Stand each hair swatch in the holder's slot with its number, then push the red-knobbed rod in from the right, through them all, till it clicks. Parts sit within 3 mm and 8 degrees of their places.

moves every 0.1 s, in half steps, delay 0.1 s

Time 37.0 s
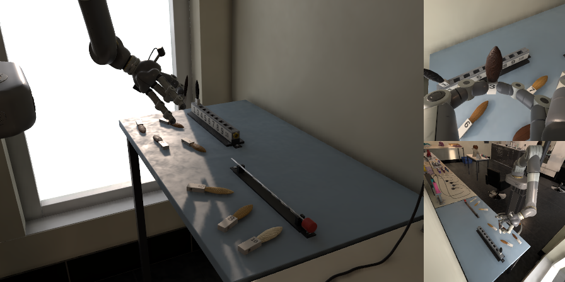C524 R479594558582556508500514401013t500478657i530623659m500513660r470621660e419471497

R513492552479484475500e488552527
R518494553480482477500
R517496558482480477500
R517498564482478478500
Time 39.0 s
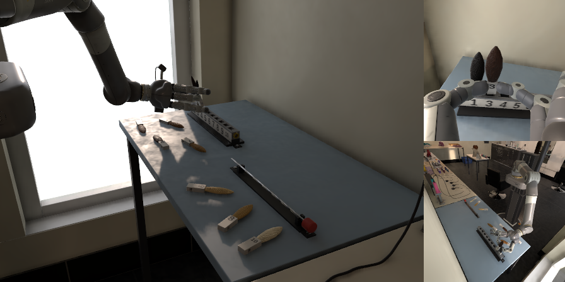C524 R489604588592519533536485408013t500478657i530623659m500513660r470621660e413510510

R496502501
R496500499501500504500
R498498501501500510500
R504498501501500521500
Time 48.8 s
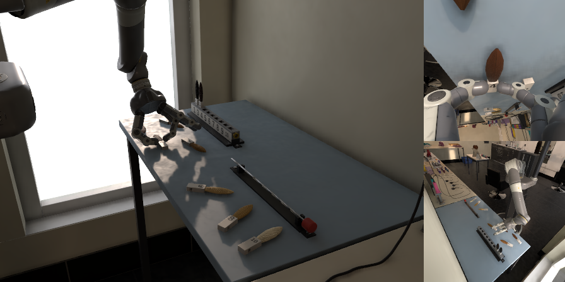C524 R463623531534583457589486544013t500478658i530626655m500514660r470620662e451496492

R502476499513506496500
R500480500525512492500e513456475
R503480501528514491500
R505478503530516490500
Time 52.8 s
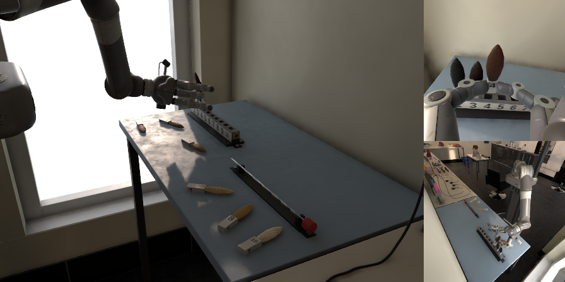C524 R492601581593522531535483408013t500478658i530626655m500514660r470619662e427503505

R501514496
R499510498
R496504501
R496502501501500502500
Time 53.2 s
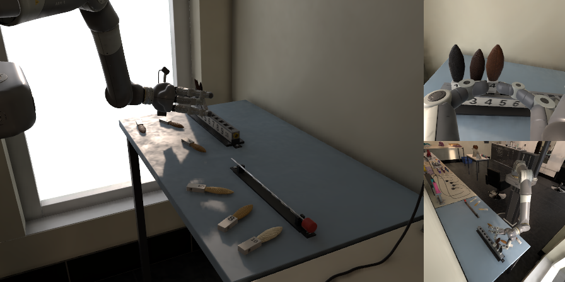C524 R492605581593520530533483407013t500478658i530626655m500514660r470619662e426508506

R496500501502500506500
R498498501502500512500
R504498499501500521500
R510498499501500529500
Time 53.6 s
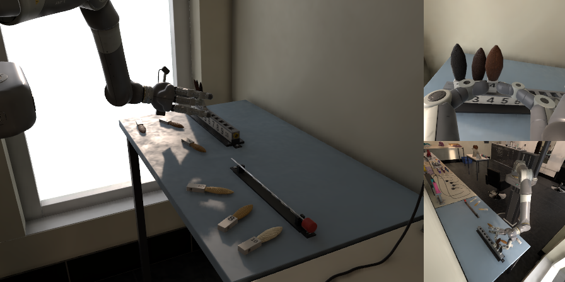C524 R492606581592524530534485407012t500478658i530626655m500514660r470619662e427506506

R515500499503500533500
R512502498500498532500
R508504497498496526500
R504506499495496523500
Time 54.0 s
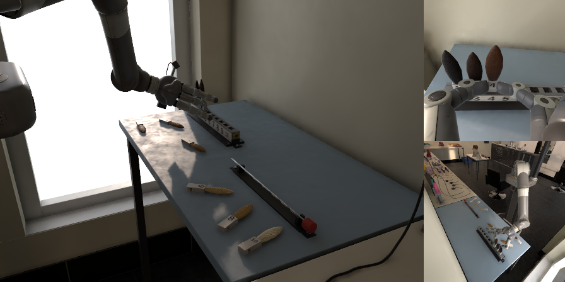C524 R494606581585544530537494407012t500478658i530626655m500514660r470619662e435496501

R501510497494494525500
R501510496491492530500
R503508497490490533500
R504506499491490530500
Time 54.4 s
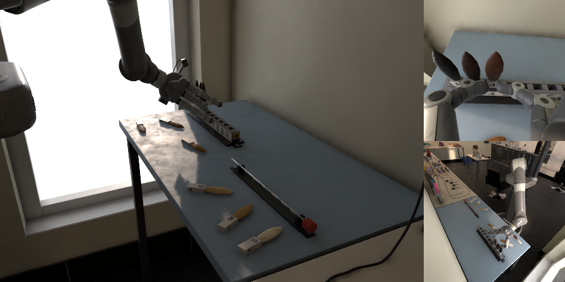C524 R494609580573561531541497409012t500478658i530626655m500514660r470619662e442491496

R502504499496494520500
hold
hold
hold
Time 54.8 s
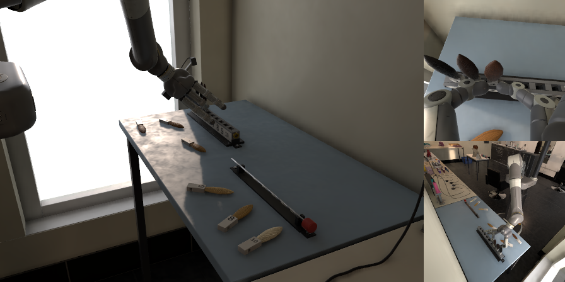C524 R494610580562572532546500411012t500478658i530626655m500514660r470619662e448488491

R497502499t500504498m500494497r500502498
Rt500500499m500499500r500501500
Rt500498500m500502500
R500500500t500497500m500503500r500501499
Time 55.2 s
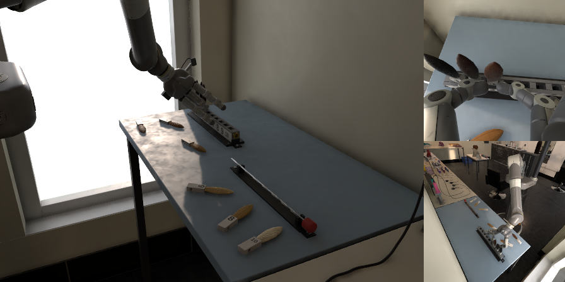C524 R494610580562572532546500411012t500478658i530626655m500514660r470619662e448488491

Rt500495500m500505500r500500501
Rt500498500i500500501m500507500r500503498
Ri500499501r500503497
Rt500501500r500505496
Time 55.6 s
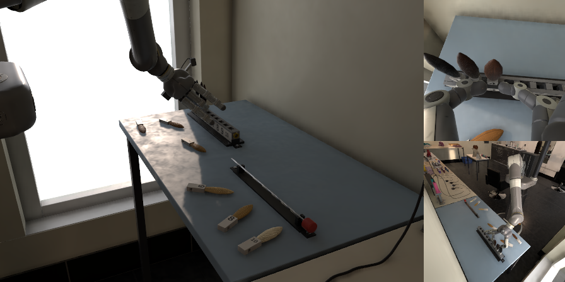C524 R494610580562572532546500411020t500474658i530626655m500518660r470619662e448488491

hold
Rt500501500r500505496
Rr500504496
R499500498t500497500m500504500
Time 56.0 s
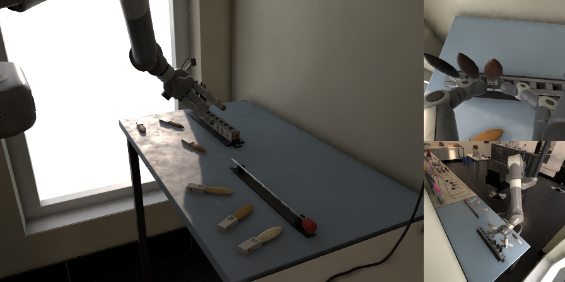C524 R494610580562572532546500411023t500475658i530624656m500522660r470622660e448488491

R494500496t500490501m500510500
R487498494e503496497
R478492491
R472490486501502502500t500497500
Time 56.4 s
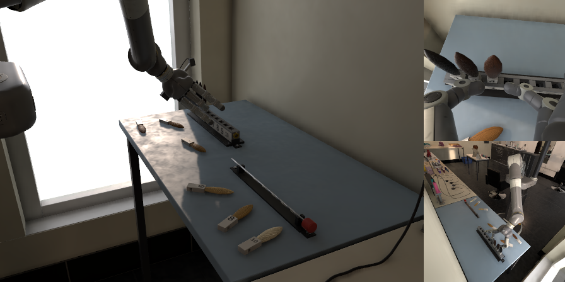C524 R493610580562572532546500411037t500469658i530625656m500529660r470625657e448487491

R473490490504510511500
R481492494507518521500
R490492495508524525500i500500501
R490492495511526526500
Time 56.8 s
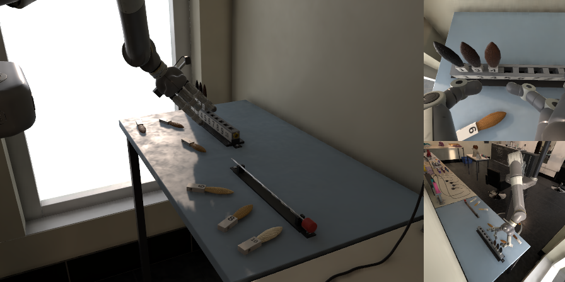C524 R487608577558576530539506408042t500466658i530625656m500531660r470625657e448483489

R486492496511524526500
R485494494509524527500i500499501
R485496494509524527500
R484496495509524527500
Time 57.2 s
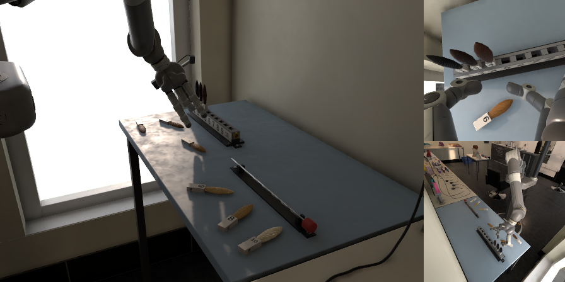C524 R484607576547584526517520403042t500466658i530625657m500532660r470625657e451481486

R481494494509524527500
R481494494509524527500
R478496492509524527500
R475496494509524527500
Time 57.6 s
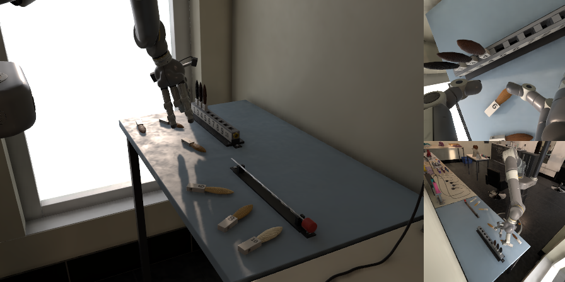C524 R480606575534591524494528404042t500466658i530625657m500532660r470625657e456480482

R473496494509524527500
R468496494509524527500
R464498493509526528500
R460498492507524527500
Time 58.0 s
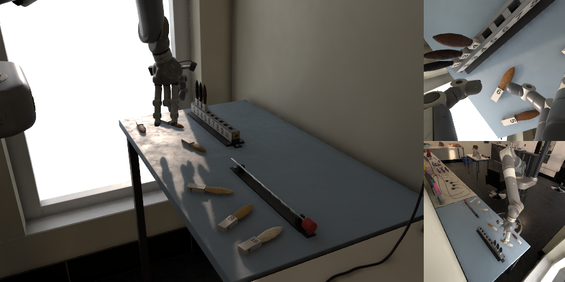C524 R473605573520595525470531410042t500466658i530625657m500532660r470625657e459479478

R452500495507524527500
R443502494507526527500
R437506496506526525500
R435508496504524526500
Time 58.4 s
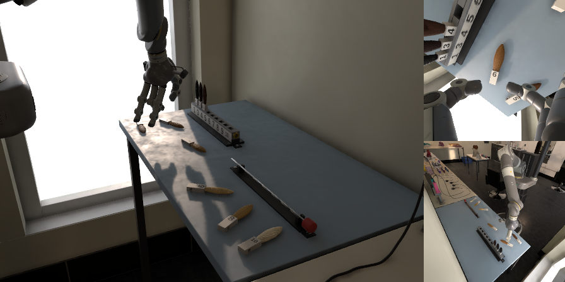C524 R462605572506596528446527420042t500466658i530625657m500532660r470625657e462479474

R438512497505524528500
R445514499507526527500
R454514501507524527500
R462514500507524527500
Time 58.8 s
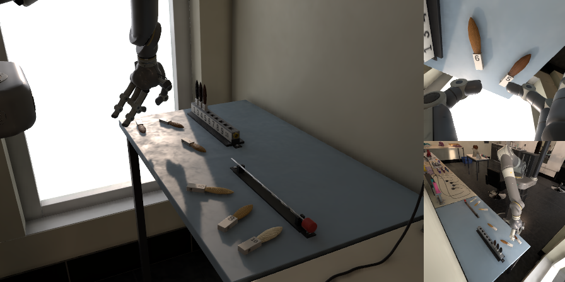C524 R448608572493594533427517434042t500466658i530625657m500532660r470625657e463479474

R472516499507524527500
R476518497507524527500
R483518499509524528500
R489518497509524528500
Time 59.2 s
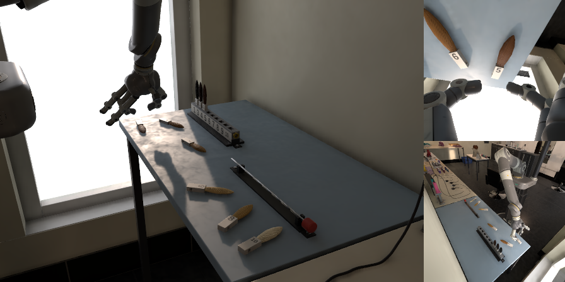C524 R440611572481590540413503450042t500466658i530625657m500532660r470625657e467484471

R493518498509524527500
R497518499508522525500
R497512499506512517500
hold
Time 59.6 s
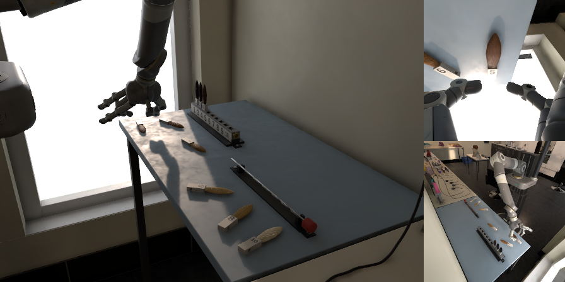C524 R438615572471582550406487467042t500466658i530625657m500532660r470625657e475493466

hold
hold
hold
hold
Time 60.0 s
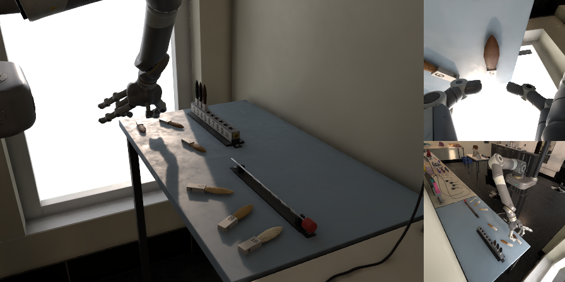C524 R438616572470581551406485468042t500466658i530625657m500532660r470625657e476495464

R500520500t500510500m500491500
R501536502t500513500m500488500
R501534502t500512500m500488500
R500522500t500509500m500488500
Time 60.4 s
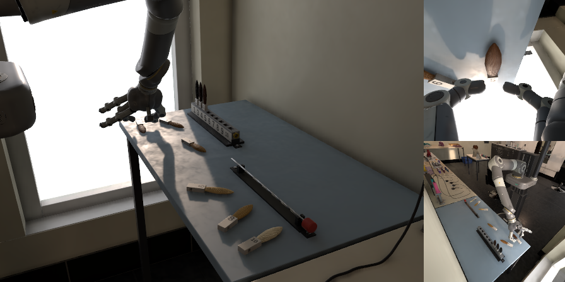C524 R438621572469581551406485468026t500474658i530625657m500523660r470625657e477498465

R499512498t500507500m500494500
Rt500503499m500498499
R499502498t500498498i500499501m500495497r500498502
Ri500496503m500493496r500495505
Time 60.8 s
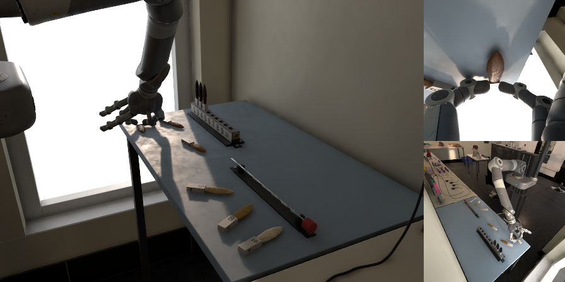C524 R438623572470581551406485468014t500480659i530625657m500517661r470625657e477501466

Rt500501498i500495504m500490496r500493506
Ri500495504r500493506
Rt500505498i500492506
Rt500506498i500492506m500491497r500494504
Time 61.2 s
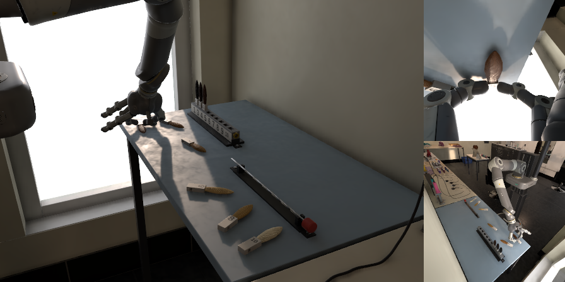C524 R438623572470581551406485468014t500478657i530619661m500515660r470618663e476500466

Ri500492506m500490496
Rt500507497i500493505m500489495r500495504
Ri500494504m500488494r500493504
hold
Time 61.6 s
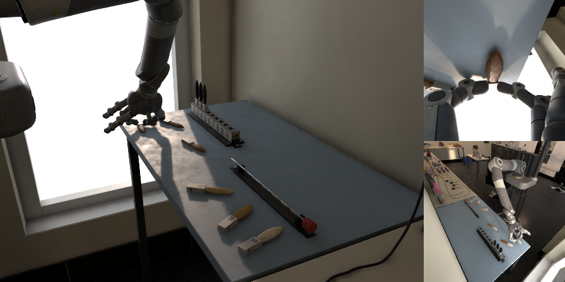C524 R438623572470581551406485468013t500478658i530610668m500514660r470613667e476500466

Rt500508496i500496503m500487493r500497502
Ri500495503m500486492r500494504
Rt500509496i500495503m500485492r500492504
Ri500506496r500507495
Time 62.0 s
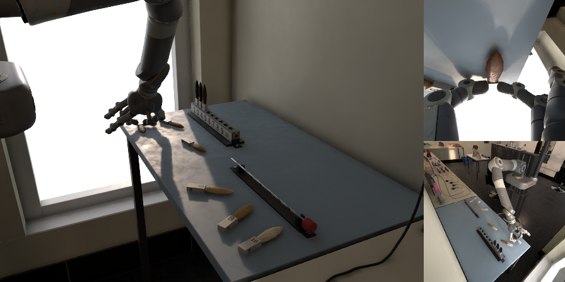C524 R438623572470581551406485468013t500478658i530605672m500514660r470605671e476500466

Ri500510493r500510494
Rr500510494
Ri500510493r500510493
Ri500510493r500509493
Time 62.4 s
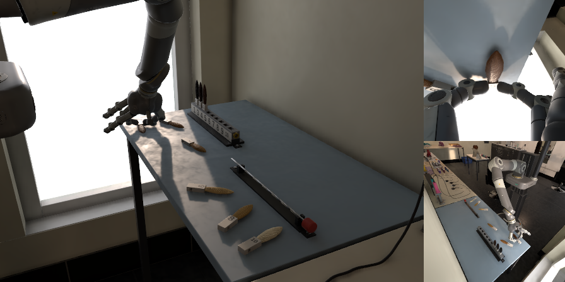C524 R438623572470581551406485468013t500478658i530613666m500515660r470613667e476500466

Ri500509492r500509493
Rr500506495
Ri500504497r500505496
hold
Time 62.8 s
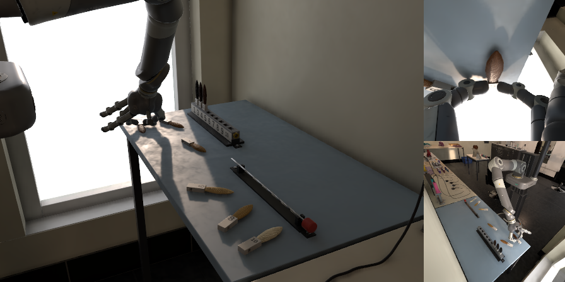C524 R438623572470581551406485468013t500478658i530619662m500515660r470623659e476500466

hold
R498490501
R502478499
R514462497498494494500
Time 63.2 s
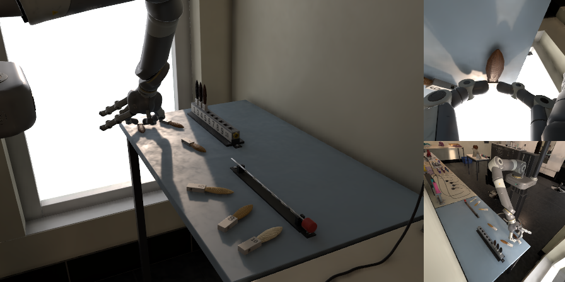C524 R438621572470581551406485468012t500478658i530625657m500514660r470623658e476500466

R525454494496486487500
R525462494494478481500
R520472497492474477500
R518476498492474475500
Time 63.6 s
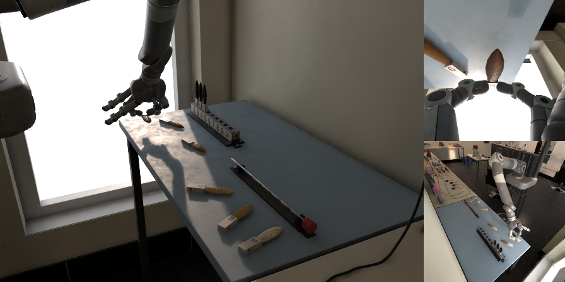C524 R443613570473585545410494457012t500478658i530625657m500514660r470623658e476493464

R520476496492474475500
R521476493491474473500
R521476493491476473500
R523474492489478472500
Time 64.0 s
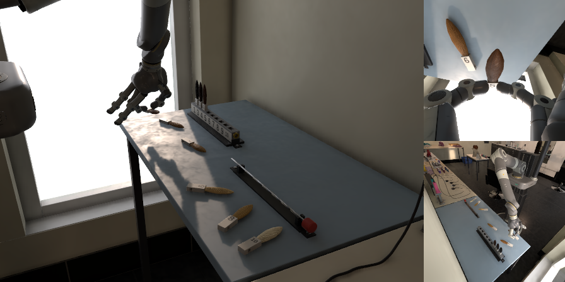C524 R448608569483592535421508440012t500478658i530625657m500514660r470623658e471486467

R523472492489478472500
R523474492489478472500
R523474492488478470500
R523474494488480470500
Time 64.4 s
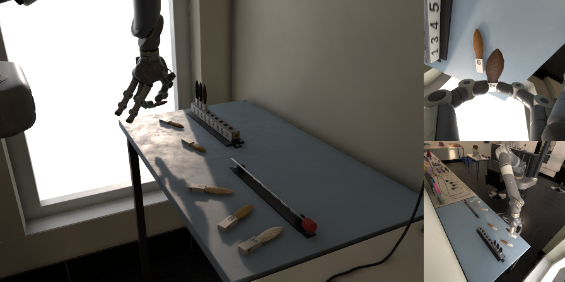C524 R453602567498597526436518426012t500478658i530625657m500514660r470623658e465477470

R525476492488480470500
R525476492486480471500
R525476492485482469500
R523478494485484469500
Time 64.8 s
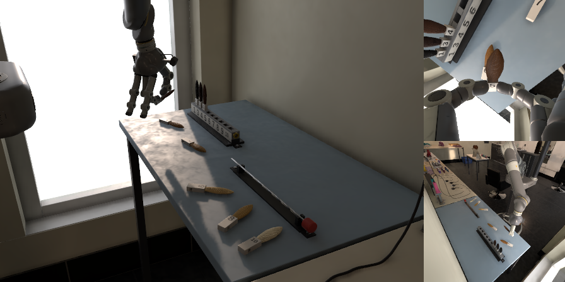C524 R459597565516597518453523415012t500478658i530625657m500514660r470623658e457471474

R523480494484484470500
R523480494484482470500
R523482494484482472500
R523484494484484470500
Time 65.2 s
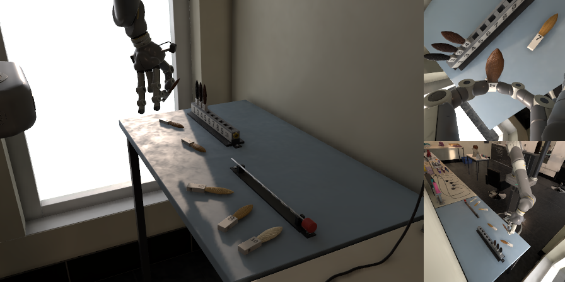C524 R465592564536593510471522407012t500478658i530625657m500514660r470623658e449467479

R523484494484484470500
R522484497482484470500
R524486496482484470500e474510523
R524488496484484470500e476512523
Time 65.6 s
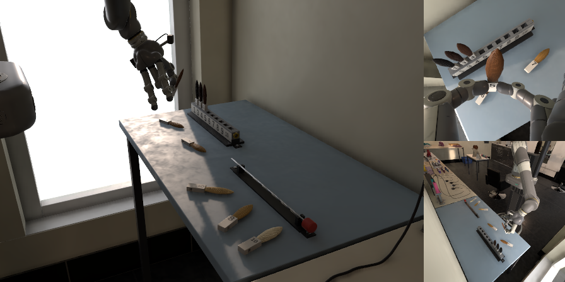C524 R471588563555583505488514402012t500478658i530625657m500514660r470623658e442467484

R525490498484484470500
R525490500482484470500
R525492500482484472500
R526496502482484472500
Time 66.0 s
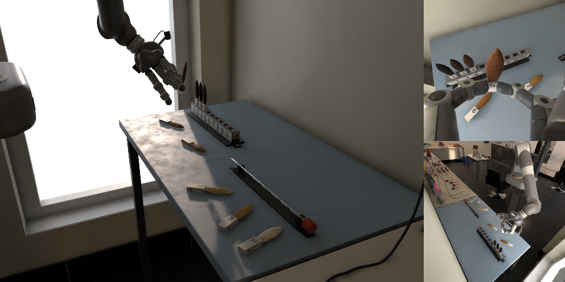C524 R477586563572569503503502400012t500478658i530625657m500514660r470623658e437469489

R528496501482484470500
R527500506484482472500
R528504509484480472500
R534510512486478471500
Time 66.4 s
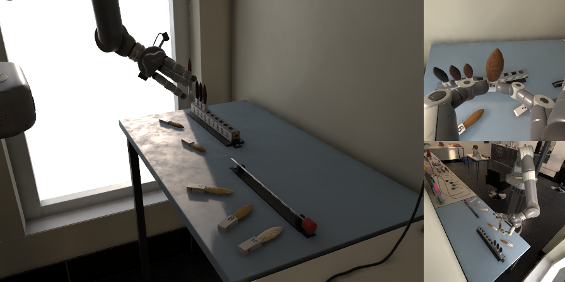C524 R484585564585553506515487402012t500478658i530625657m500514660r470623658e432474493

R533518516489476474500
R535532524498476475500e506548519
R537544530508474478500
R532548525516476484500
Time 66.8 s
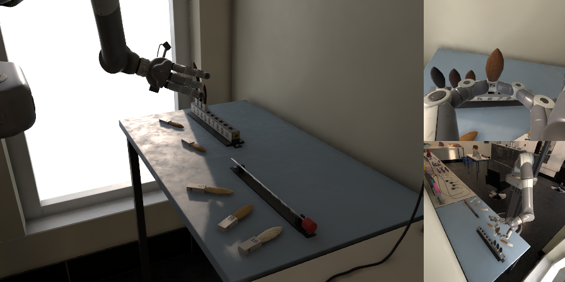C524 R492590569591536519528477407012t500478658i530625657m500514660r470623658e431483498

R519544519522482491500
R508526510515490495500
hold
R502500499503498501500
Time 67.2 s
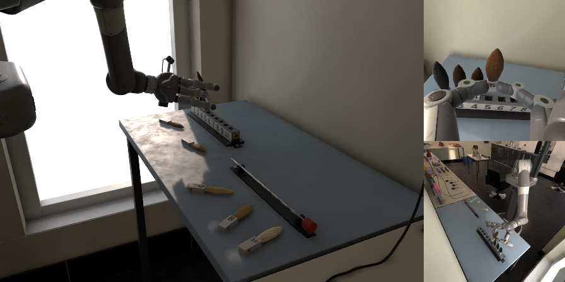C524 R496597573591527532537485408012t500478658i530625657m500514660r470623658e433493501

R501500497
R501500497500500500500
hold
R500504500
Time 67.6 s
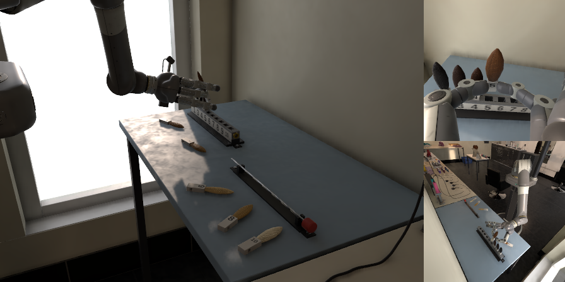C524 R496597573591527533537485408012t500478658i530625657m500514660r470623658e433492501

R500520500497504503500
R500536500495508504500
R500534500
R499524498498502501500
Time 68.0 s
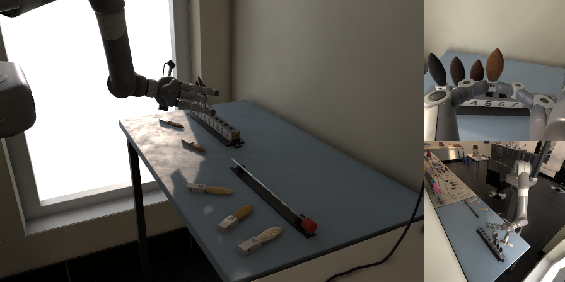C524 R496602573591529529534484408012t500478658i530625657m500514660r470623658e433496502

R499514498
R500510500
R498506501
R496502501501498502500
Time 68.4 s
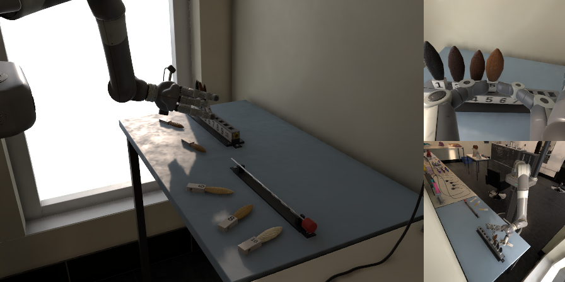C524 R496605573591529528534483407012t500478658i530625657m500514660r470623658e432500503

R496500501502498506500
R498498501501500510500
R504498501501500521500
R510498499502500531500
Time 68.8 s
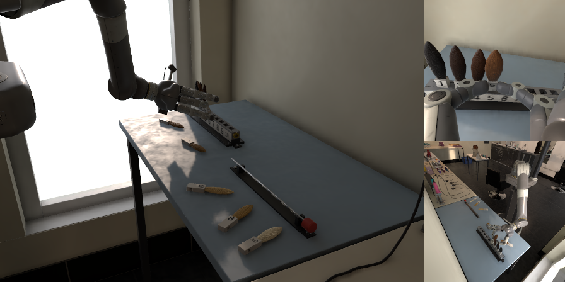C524 R495606573589535529535486408012t500478658i530625657m500514660r470623658e433498502

R512500498503500533500
R513502500500500532500
R508504499498498526500
R504506499497496518500
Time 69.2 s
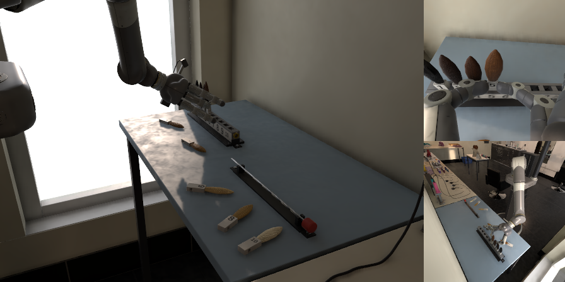C524 R498606573579554529537495407012t500478658i530625657m500514660r470623658e441489496

R501510497496492518500
R501512496494490521500
R501510496495490523500
R501508497495492523500e536490469
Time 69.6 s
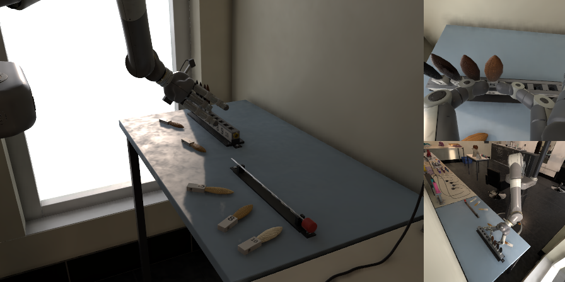C524 R498609573569566531543498410012t500478658i530625657m500514660r470623658e447486491

R502504499496496514500e525496479
R500502500500498506500
hold
hold
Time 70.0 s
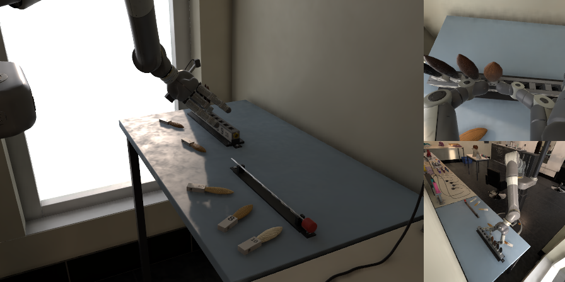C524 R498610573562572532546500411012t500478659i530625657m500513660r470623658e452485487

Rt500507496i500501499m500489494r500503497
R499502498t500502499m500496498r500501499
Rt500499500i500499500m500501500r500500501
Rt500498500i500499501m500502500
Rt500496500m500504500
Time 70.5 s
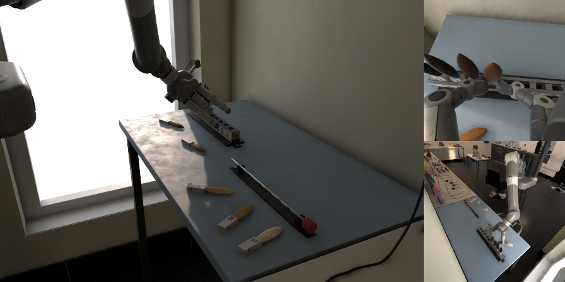C524 R498610573561572532546500411012t500478659i530625656m500513660r470623659e452485487

Rt500495500m500508500r500501499
Rt500499500r500502498
hold
Rt500502499
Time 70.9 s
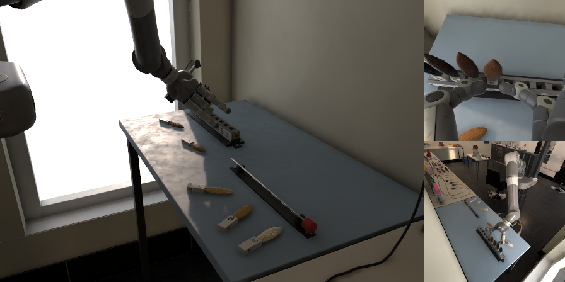C524 R498610572561572532546500411022t500474659i530625657m500520660r470623658e452485487

hold
hold
hold
R493498498t500496500m500504500
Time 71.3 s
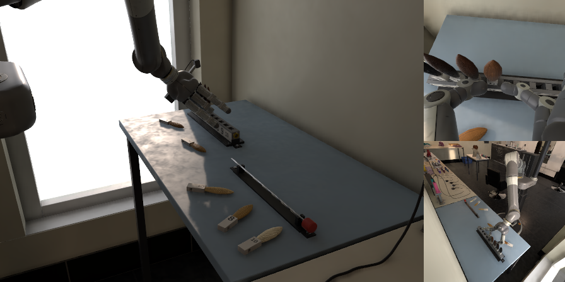C524 R498610572561572532546500411023t500476658i530624657m500522660r470624657e452485487

R485498494t500490501m500510500
R478494491
R470488485
R460476480504500505500
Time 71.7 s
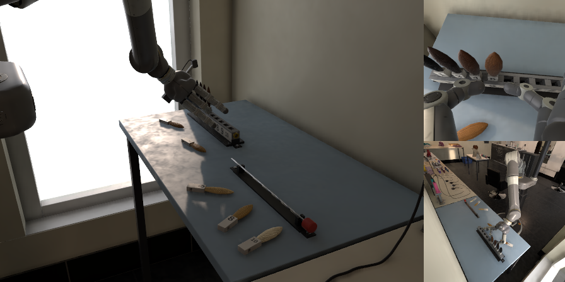C524 R495610571561572532546500411036t500469658i530624657m500529660r470624657e451483487

R452470476509502514500t500498500
R464472480514502523500
R479480486516502528500
R485484492519502532500
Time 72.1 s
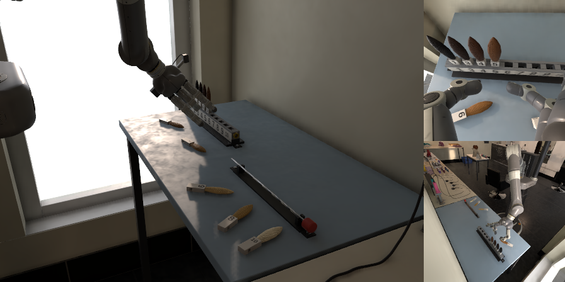C524 R485604567555575537545511411042t500466658i530624657m500531660r470624657e451474481

R485484494520502534500
R484484495518500536500
R484484497518500536500
R483484499516502535500
